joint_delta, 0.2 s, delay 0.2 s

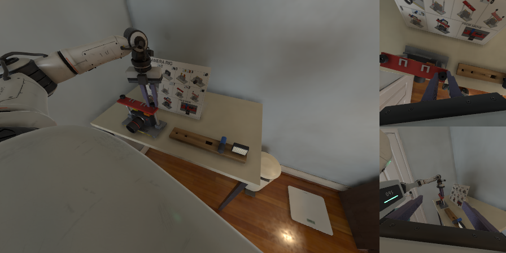R joints 32 40 1 101 -54 85 -29, 434 -165 1195, 2 100 -7, 94 -4 -34, 128. L joints 73 81 -66 96 -92 97 51, 408 491 984, 0 0 -100, 60 -80 0, 26. Torso joints 395. Base. Head 38 48. Camera 132 49 1362, 53 41 -74, 62 -79 0

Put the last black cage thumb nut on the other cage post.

L488502494501497483499474 B500500500
